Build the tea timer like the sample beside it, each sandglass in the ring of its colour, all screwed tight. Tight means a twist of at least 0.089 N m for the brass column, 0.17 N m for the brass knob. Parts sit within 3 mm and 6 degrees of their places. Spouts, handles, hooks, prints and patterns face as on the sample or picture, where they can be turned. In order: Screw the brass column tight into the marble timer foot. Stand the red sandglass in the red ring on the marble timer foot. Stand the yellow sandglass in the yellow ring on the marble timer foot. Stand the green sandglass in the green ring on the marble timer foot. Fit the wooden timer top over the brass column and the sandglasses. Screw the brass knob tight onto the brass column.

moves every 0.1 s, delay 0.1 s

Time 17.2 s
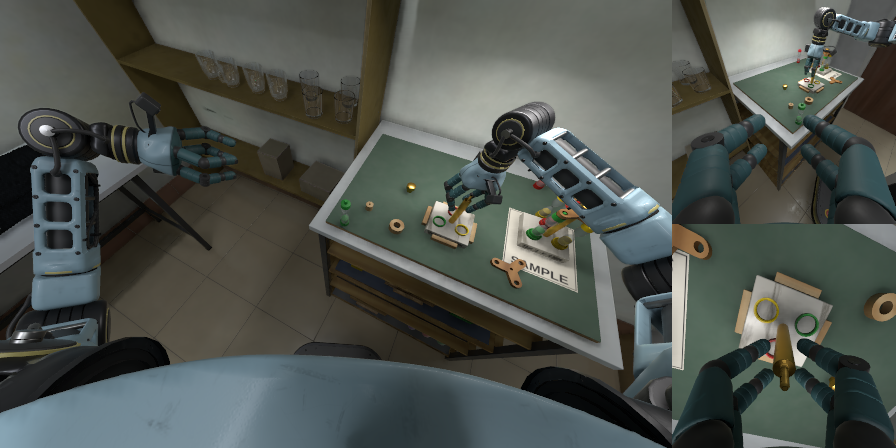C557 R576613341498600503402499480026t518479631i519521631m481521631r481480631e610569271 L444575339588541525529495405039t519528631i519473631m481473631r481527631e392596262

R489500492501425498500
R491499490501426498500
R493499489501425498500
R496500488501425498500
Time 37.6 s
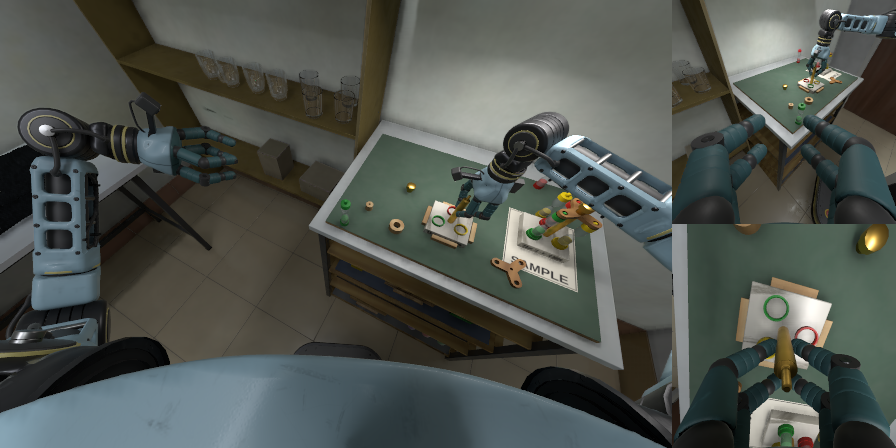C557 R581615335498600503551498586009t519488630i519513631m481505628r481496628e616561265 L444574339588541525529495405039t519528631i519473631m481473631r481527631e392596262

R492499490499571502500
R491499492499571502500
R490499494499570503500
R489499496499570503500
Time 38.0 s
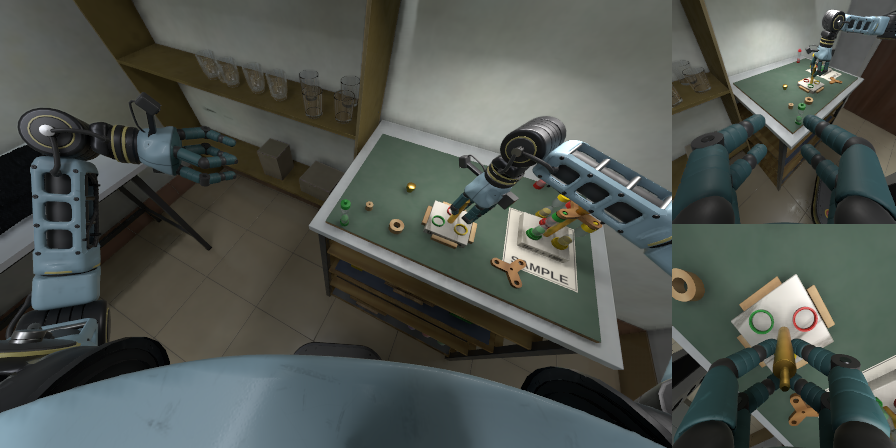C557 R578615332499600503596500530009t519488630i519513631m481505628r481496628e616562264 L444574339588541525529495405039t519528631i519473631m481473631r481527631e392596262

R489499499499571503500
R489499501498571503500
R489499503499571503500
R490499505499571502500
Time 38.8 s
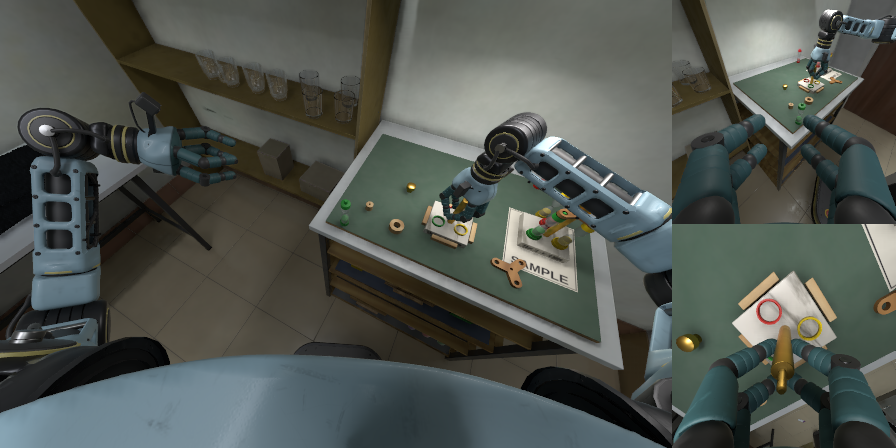C557 R572615335498600502530503405009t519487630i519513631m481505628r481496628e613566269 L444575339588541525529495405039t519528631i519473631m481473631r481527631e392596262

R499499504500534501500
R499499503500527501500
R500499502500519501500
R500499501501514500500
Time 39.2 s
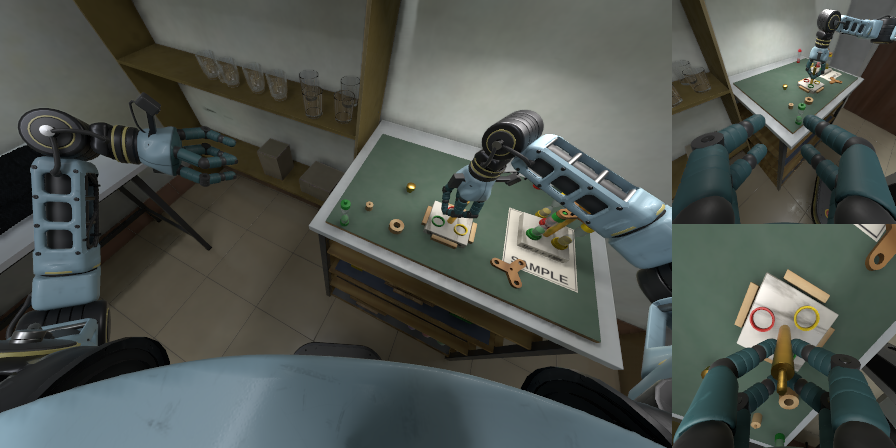C557 R572615337498600502495502400009t519487630i519513631m481505628r481496628e612566270 L444575339588541525529495405039t519528631i519473631m481473631r481527631e392596262

R500499498500496500500
hold
hold
hold
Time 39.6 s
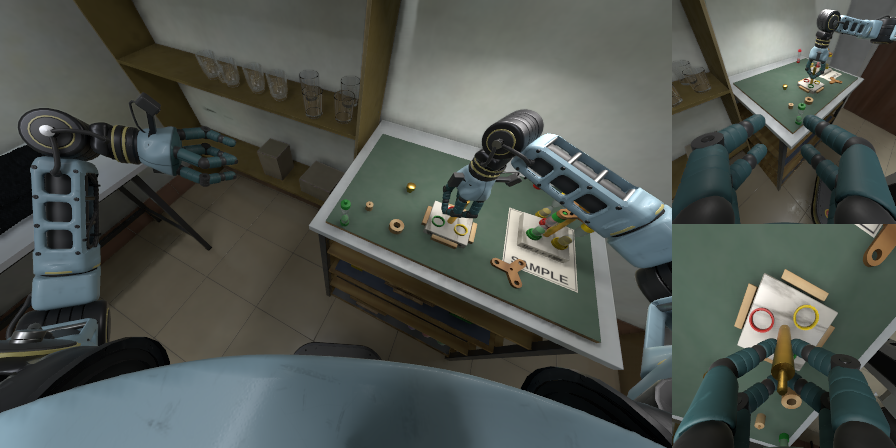C557 R572615337498600502500502400009t519487630i519513631m481505628r481496628e612566270 L444575339588541525529495405039t519528631i519473631m481473631r481527631e392596262

hold
R500499500501505500500
R500499501501511500500
R500499501500515500500
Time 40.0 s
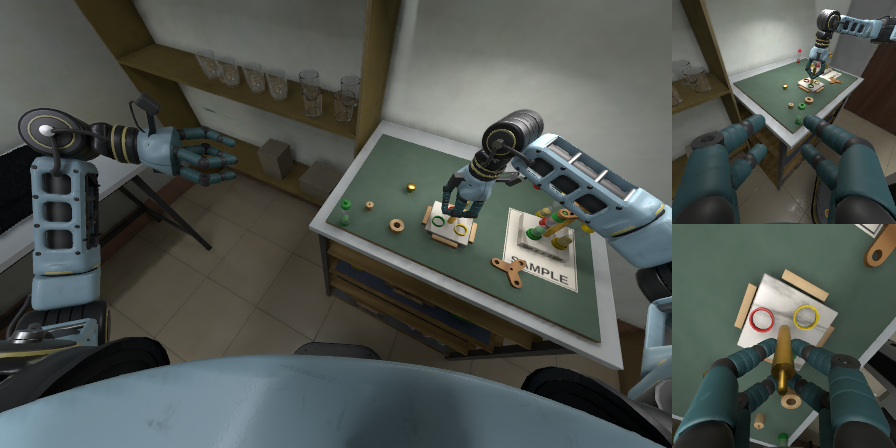C557 R572615337498600502492502400009t519487630i519513631m481505628r481496628e612567270 L444575339588541525529495405039t519528631i519473631m481473631r481527631e392596262

R500499501500515500500
R500499501500511500500
hold
hold
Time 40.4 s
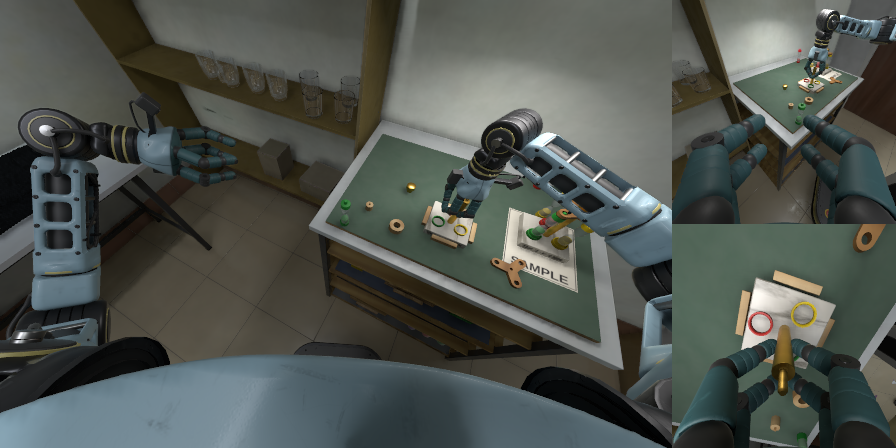C557 R572615338498600502481502402009t518487630i519513631m481505628r481496628e611567270 L444575339588541525529495405039t519528631i519473631m481473631r481527631e392596262

hold
hold
R500499500501503500500
R500499500501506500500
R500499500500508500500i500457465
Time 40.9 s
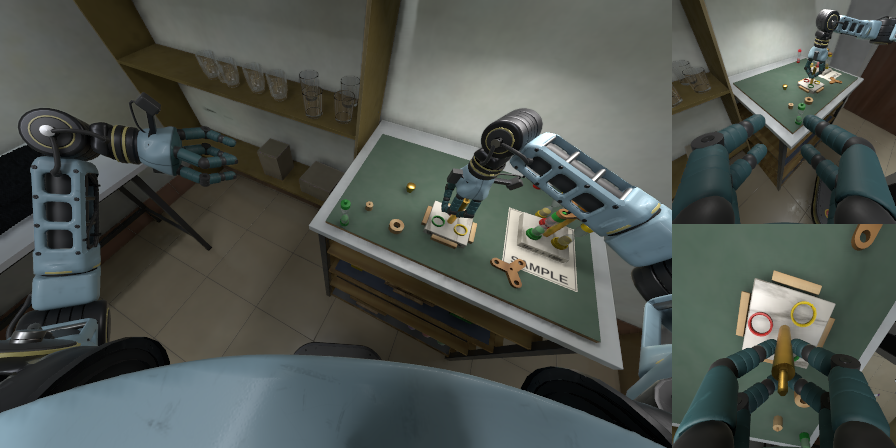C557 R572615338498600502477502403009t518487630i519513631m481505628r481496628e611567270 L444575339588541525529495405039t519528631i519473631m481473631r481527631e392596263

R500499501500509500500
hold
hold
hold
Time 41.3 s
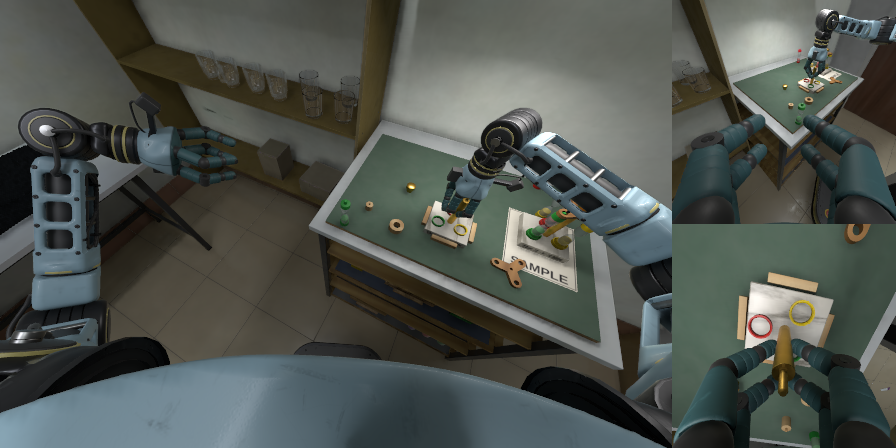C557 R572615338499600502471501404009t518487630i519513631m481505628r481496628e611567271 L444575339588541525529495405039t519528631i519473631m481473631r481527631e392596263

hold
Rt500516492i500474486m500480488r500520488
Rt500499500i500499500m500499500r500499500
Rt500498500i500502500m500502500r500498500
Rt501496500i500504500m500504500r500496500
Rt501490500i500510500m500512501r500488501
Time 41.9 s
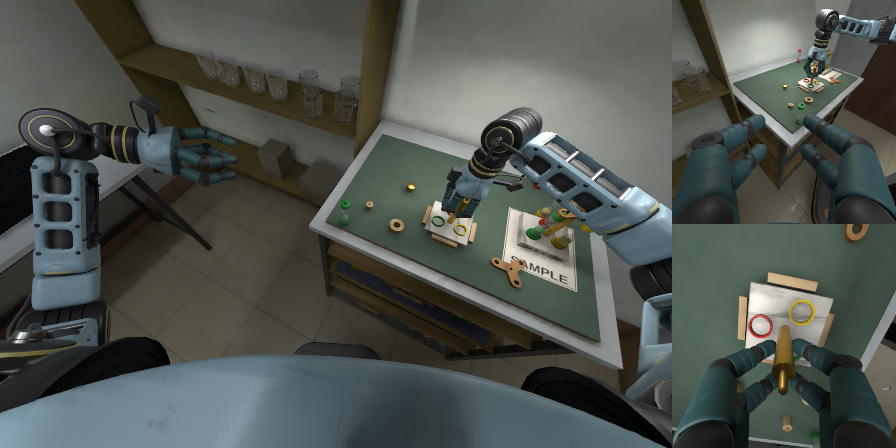C557 R572614338499600502471502404016t518485630i519517631m481508629r481493628e611567271 L444575339588541525529495405039t519528631i519473631m481473631r481527631e392596263

Rt501486500i500514499m500517502r500483502
Rt500490500i500511499m500516502r500484502
Rt500496500i500505499r500489501
Ri500501500m500506501r500493501
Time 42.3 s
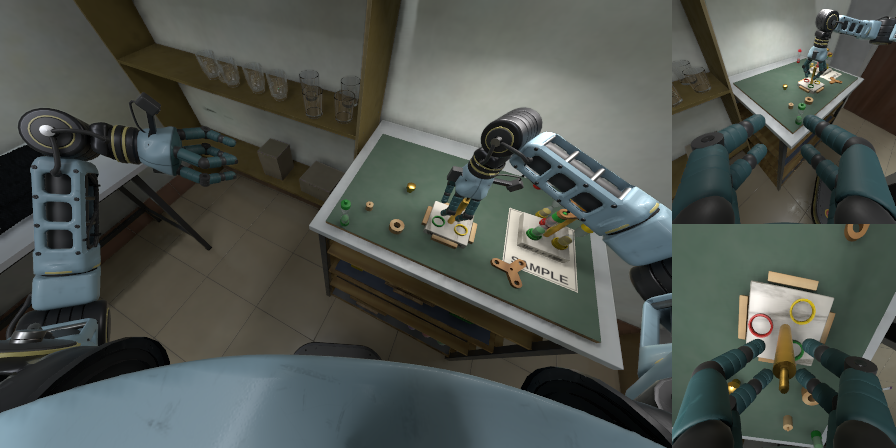C557 R572614338499600502471502404039t518473631i519528631m481524630r481477630e611567271 L444575339588541525529495405039t519528631i519473631m481473631r481527631e392596262

hold
Ri500499501
hold
R500497499m500501500
R500494499
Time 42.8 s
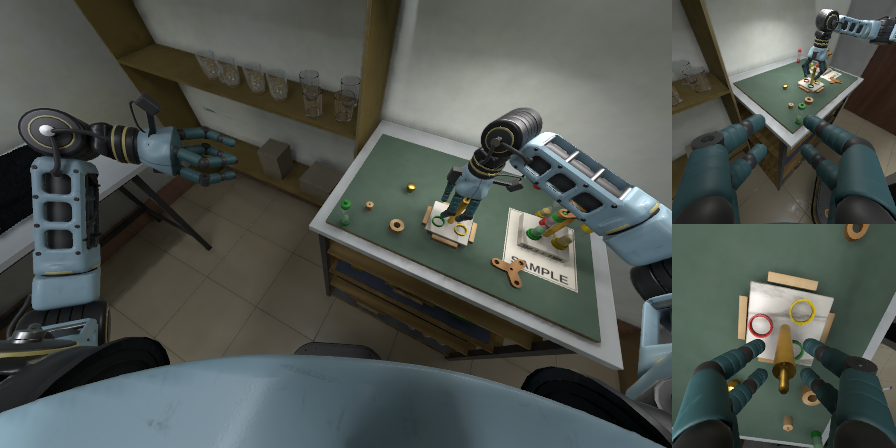C557 R572614338499600502471502404038t518473631i519527631m481526631r481473631e611567271 L444575339588541525529495405039t519528631i519473631m481473631r481527631e392596262

R501485499
R502475499
R505462500501498500500
R508452502502496499500
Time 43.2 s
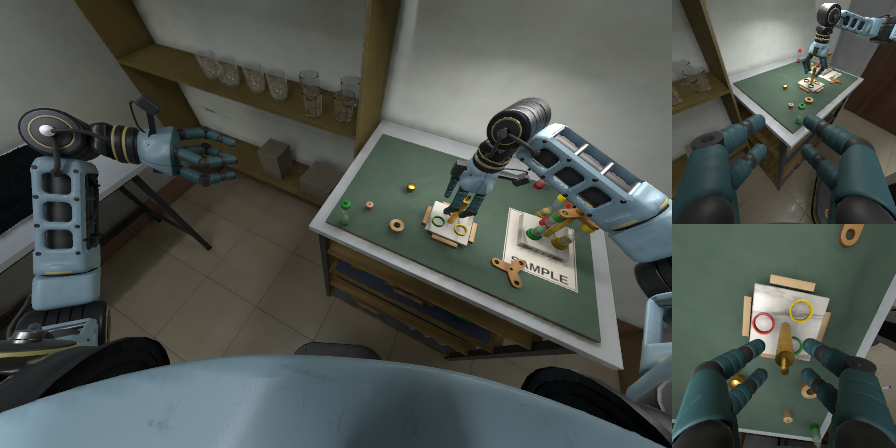C557 R573605339499600503472503404038t518473631i519527631m481527631r481473631e611565271 L444575339588541525529495405039t519528631i519473631m481473631r481527631e392596262

R515449505504493498500
R524452509506489496500
R535463513508484494500
R546476518509479492500
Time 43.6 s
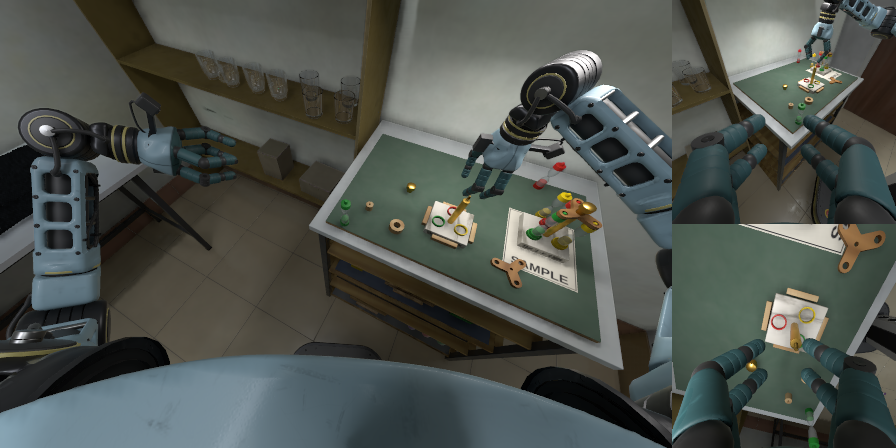C557 R582590342503599510486511402038t518473631i519527631m481527631r481473631e613559271 L444575339588541525529495405039t519528631i519473631m481473631r481527631e393596262

R554488521511475490500
R558497523511473488500
R560502523512473486500
R561504523512473485500
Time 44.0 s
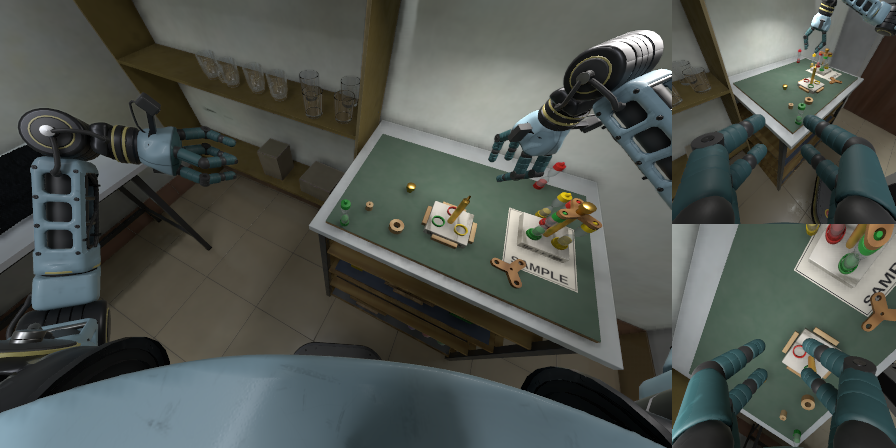C557 R602588351510596525519522404038t518473631i519527631m481527631r481473631e616557267 L444575339588541525529495405039t519528631i519473631m481473631r481527631e392596262

R561505524511473484500
R561505524511473482500
R562506524510474481500
R562506524510475480500
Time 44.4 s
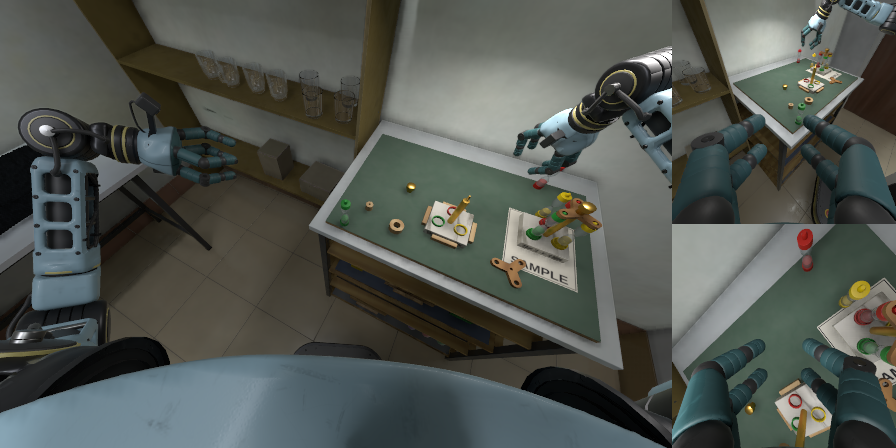C557 R620590359517591538549526417038t518473631i519527631m481527631r481473631e618556263 L444575339588541525529495405039t519528631i519473631m481473631r481527631e392596262

R562506524509475479500
R561505524509476478500
R560507523508477477500
R558510523507479477500
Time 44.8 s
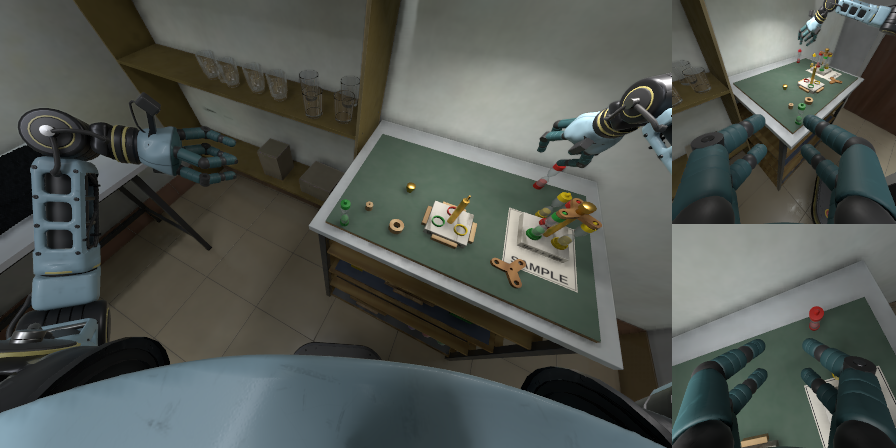C557 R644592369526580554578516439038t518473631i519527631m481527631r481473631e617557263 L444575339588541525529495405039t519528631i519473631m481473631r481527631e392596262

R551514520506482479500
R542518516505485482500
R530518511504490487500
R518516506503494491500
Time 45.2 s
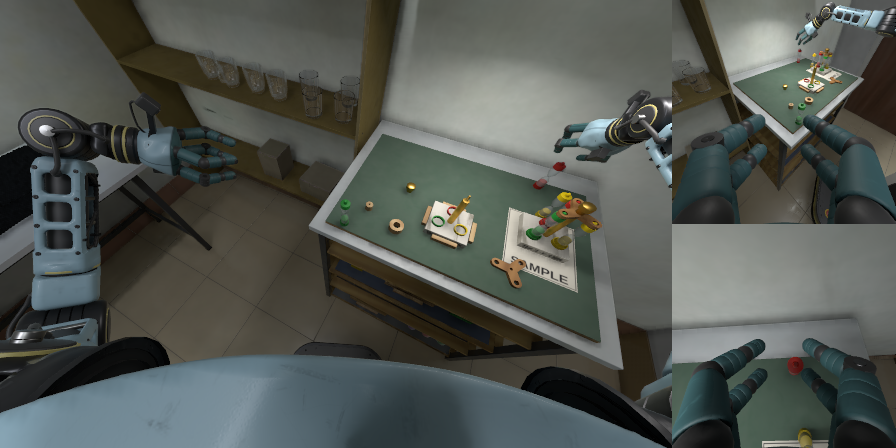C557 R658597374530572562589502454038t518473631i519527631m481527631r481473631e615559267 L444575339588541525529495405039t519528631i519473631m481473631r481527631e392596262

R508512503502497495500
hold
hold
hold
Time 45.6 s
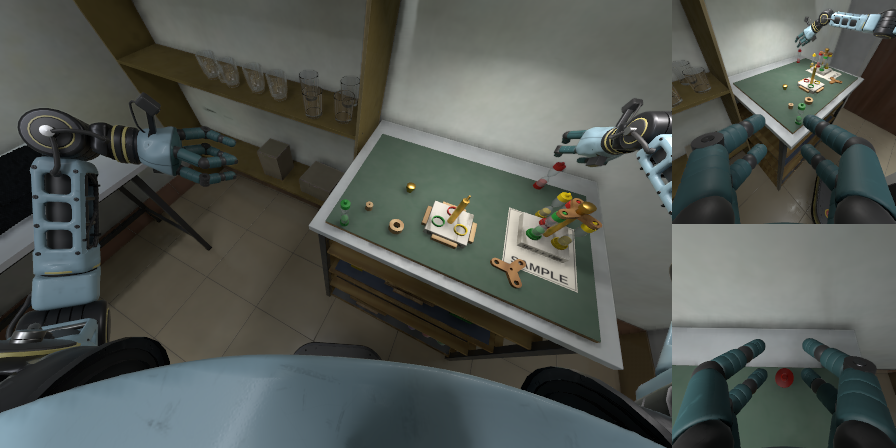C557 R660600375532570564590500455038t518473631i519527631m481527631r481473631e614561268 L444575339588541525529495405039t519528631i519473631m481473631r481527631e392596262

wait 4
R499498499
hold
hold
hold
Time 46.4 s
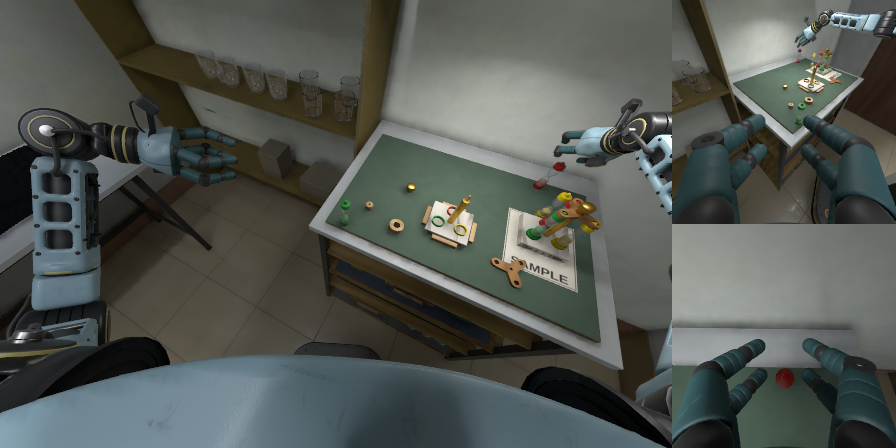C557 R659600375532570564590500455038t518473631i519527631m481527631r481473631e614561268 L444575339588541525529495405039t519528631i519473631m481473631r481527631e392596262

R499504498
R499509498
R499516498
R499519498499500500500
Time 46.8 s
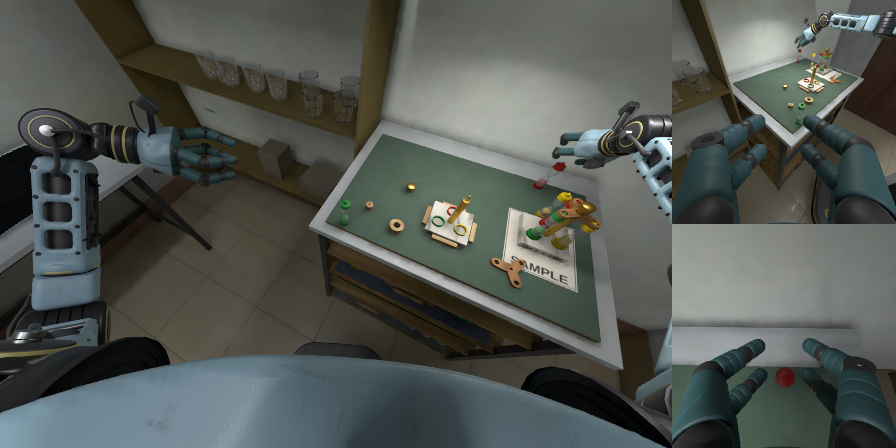C557 R659603375532570564589500455038t518473631i519527631m481527631r481473631e614562268 L444575339588541525529495405039t519528631i519473631m481473631r481527631e392596262

R499518499
R499513499
hold
hold
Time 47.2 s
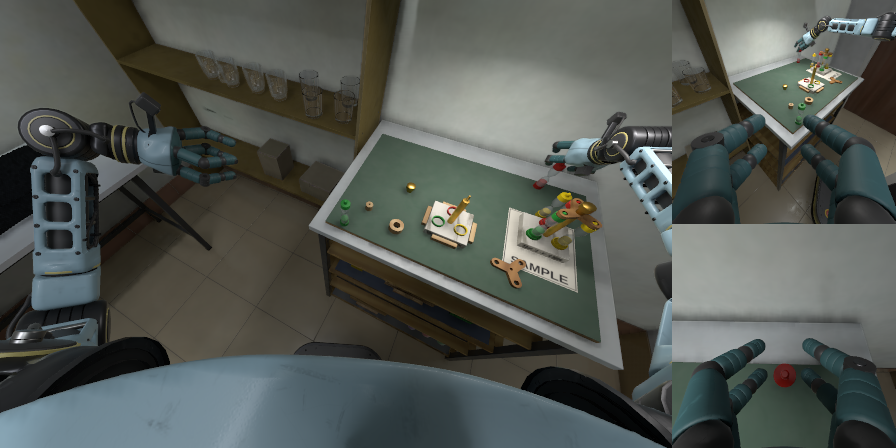C557 R659608375532571563590500455038t518473631i519527631m481527631r481473631e613563269 L444575339588541525529495405039t519528631i519473631m481473631r481527631e392596262

hold
hold
Rm500490500r500510500
hold
hold
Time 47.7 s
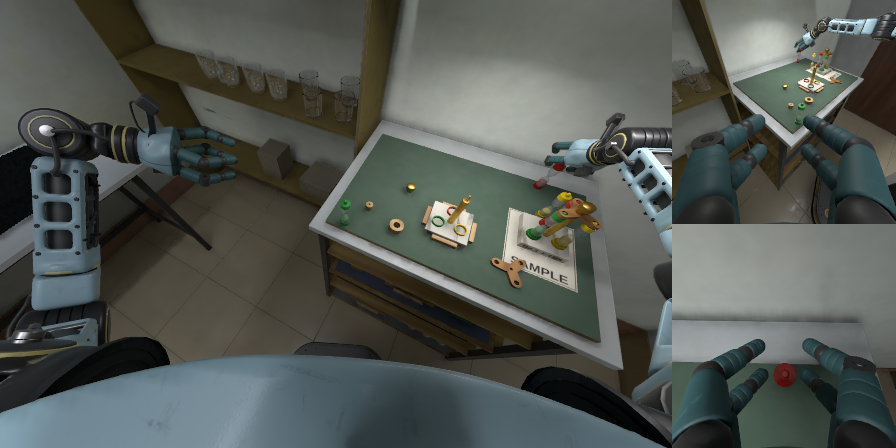C557 R659608375532571563590500455038t518473631i519527631m481521631r481479631e613563269 L444575339588541525529495405039t519528631i519473631m481473631r481527631e392596262

hold
Rm500495500r500505500
Rm500492499r500507499
Rm500490498r500510499
Rm500488496r500511497
Rm500486495r500513496
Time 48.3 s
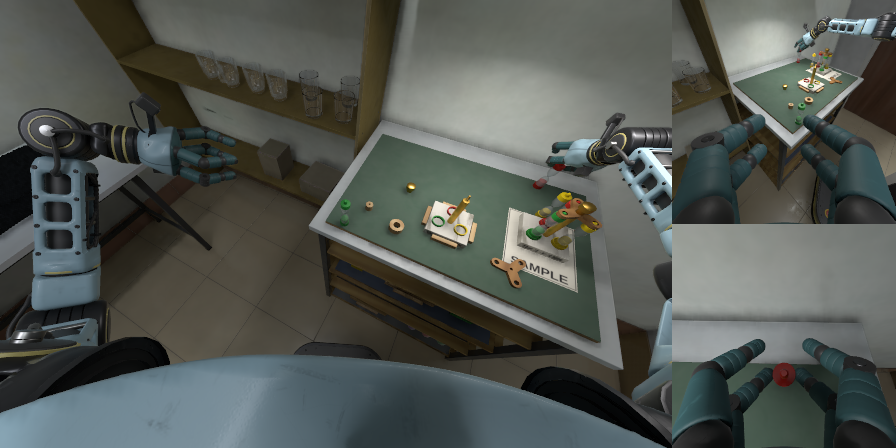C557 R659608375532571563590500455038t518473631i519527631m481519632r481481632e613563269 L444575339588541525529495405039t519528631i519473631m481473631r481527631e392596262

Rr500513495
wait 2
R500496498
R499491498
R497479498
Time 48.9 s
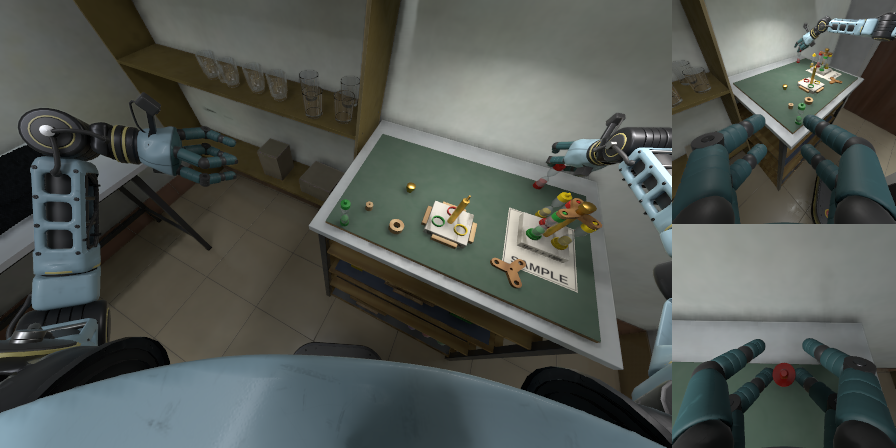C557 R659608375532571563590500455038t518473631i519527631m481518632r481482632e613563269 L444575339588541525529495405039t519528631i519473631m481473631r481527631e392596262

R494469497
R486461493
R477460490500499500500
R464465485500497500500
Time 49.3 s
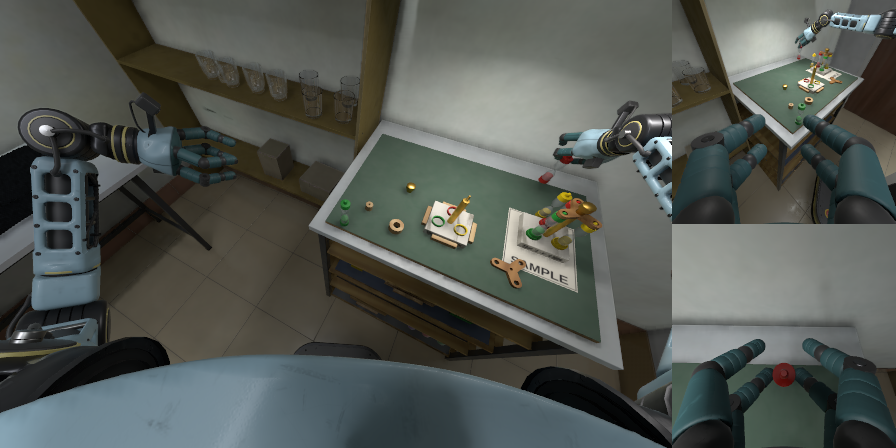C557 R655596373532571563590500456038t518473631i519527631m481518632r481482632e616559265 L444575339588541525529495405039t519528631i519473631m481473631r481527631e392596262

R453474482500496500500
R444484478500496500500
R439489476500496500500
R436493475500496501500
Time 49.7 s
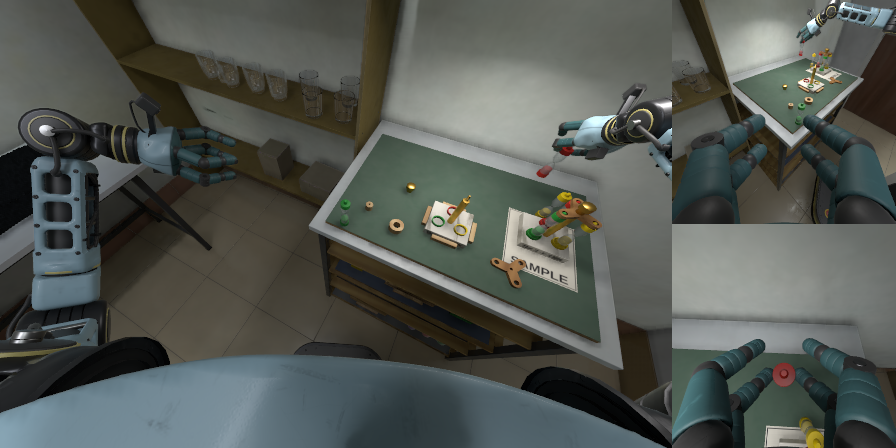C557 R641589368530570565591499459038t518473631i519527631m481518632r481482632e621556255 L444575339588541525529495405039t519528631i519473631m481473631r481527631e392596263

R435494476499495501500
R435495475499495501500
R435495475499495501500
R435494475500495501500
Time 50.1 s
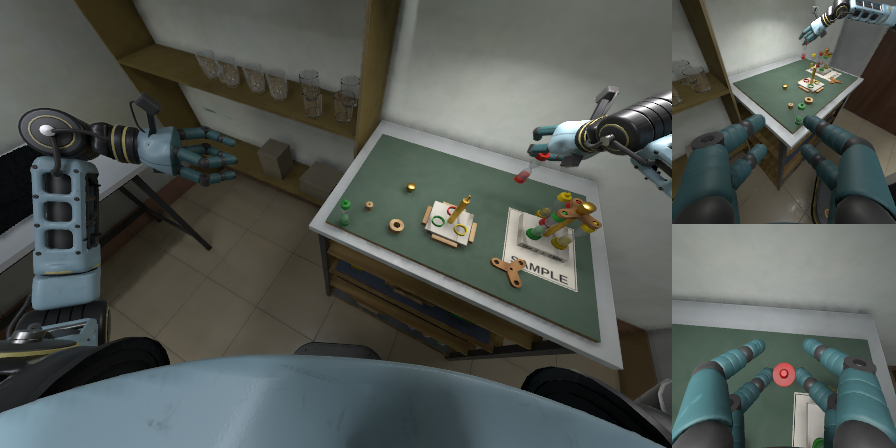C557 R619587360527570566593499463038t518473631i519527631m481518632r481482632e623554249 L444575339588541525529495405039t519528631i519473631m481473631r481527631e392596263

R436495475500496501500
R437497476499496501500
R439500477499496500500e498503509
R445510480500496500500e497504511
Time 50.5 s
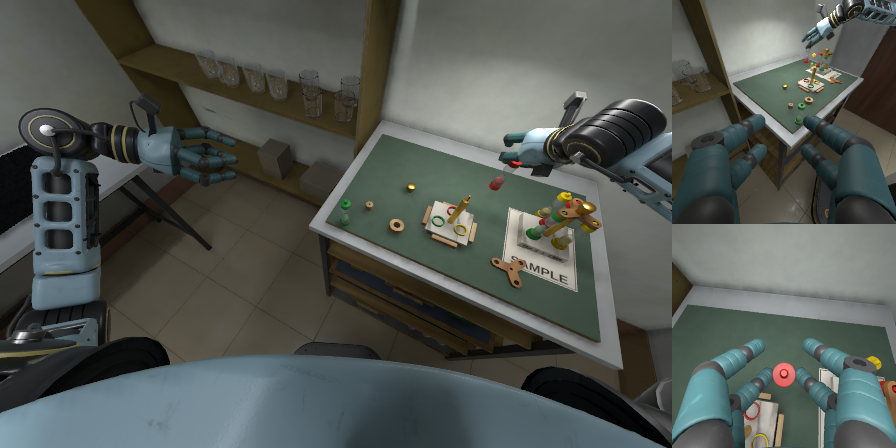C557 R598585352523570567595500468038t518473631i519527631m481518632r481482632e623555250 L444575339588541525529495405039t519528631i519473631m481473631r481527631e392596263

R454520482500496500500
R467529487
R479533491
R489529495
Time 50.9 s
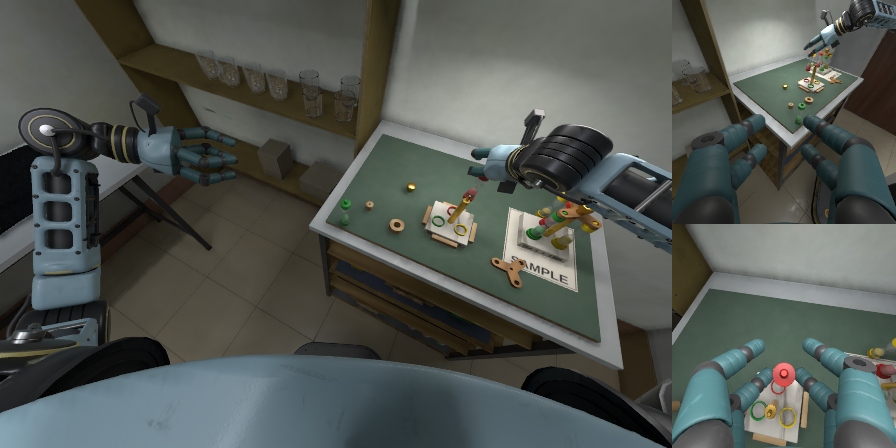C557 R583592347521570568596499471038t518473631i519527631m481518632r481482632e622557252 L444575339588541525529495405039t519528631i519473631m481473631r481527631e392596263

R494521497
R498511498
hold
hold
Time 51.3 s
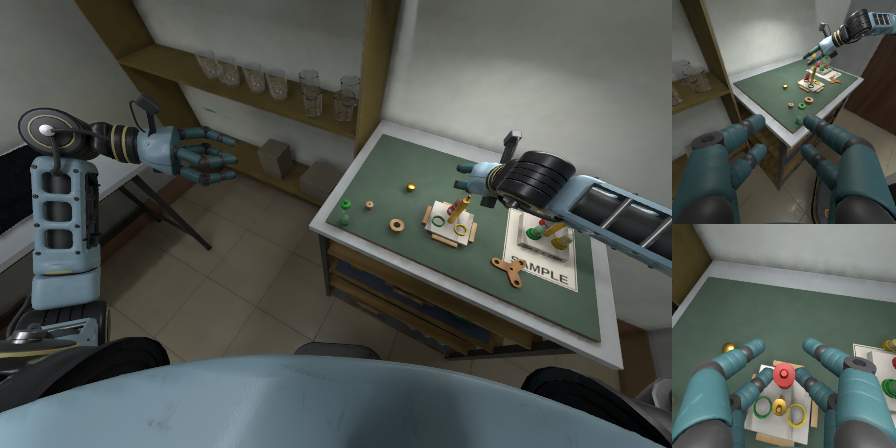C557 R581599346521570568596500471038t518473631i519527631m481518632r481482632e621559252 L444574339588541525529495405039t519528631i519473631m481473631r481527631e392596263

hold
hold
hold
R501499499
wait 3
R501501499
R501502499500500501500
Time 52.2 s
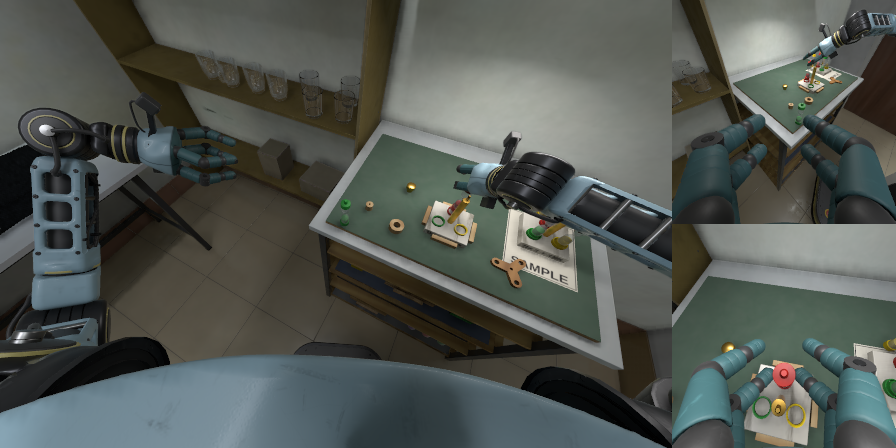C557 R581599347520570568596500471038t518473631i519527631m481518632r481482632e621559252 L444574339588541525529495405039t519528631i519473631m481473631r481527631e392596263

R501504499
R501506499499500501500
R501507499
R500507499
